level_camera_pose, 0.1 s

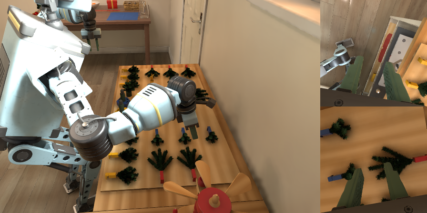R 128 566 581, 28 96 3, 7 1 -100, 34. L -414 525 1285, 0 100 0, 99 1 16, 34. Base. Camera 700, 0 61 79, 100 0 0
R532641395528596503507501400034 L397631571500600500599501516034 B500500500

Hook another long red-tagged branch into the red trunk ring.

R532645386527596489464500407034
